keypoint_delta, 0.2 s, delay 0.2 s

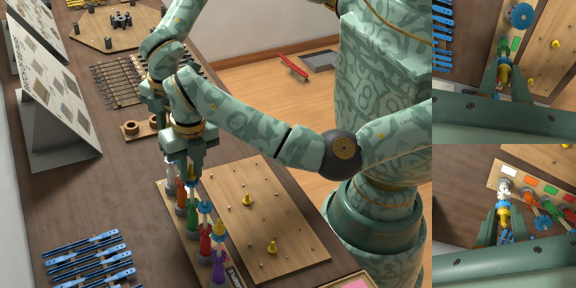R -108 734 878, 0 100 0, 85 0 -53, 21. L -51 735 741, 0 100 0, 88 0 47, 21. Base. Camera 1706, 0 66 75, 100 0 0

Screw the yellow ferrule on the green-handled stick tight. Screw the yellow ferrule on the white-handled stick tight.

R499501500481499475523499523 L501500500487500526512500474 B500500500
